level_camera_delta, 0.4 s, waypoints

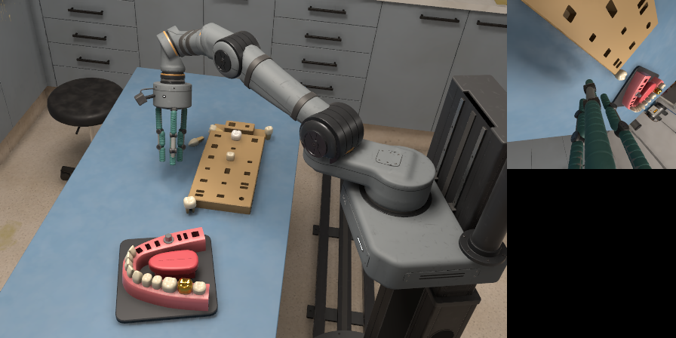R -171 930 1145, 0 90 -44, 95 -13 -27, 38. Base. Camera 1869, 3 64 77, 100 -5 0

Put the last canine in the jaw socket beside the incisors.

R515513590530555476500
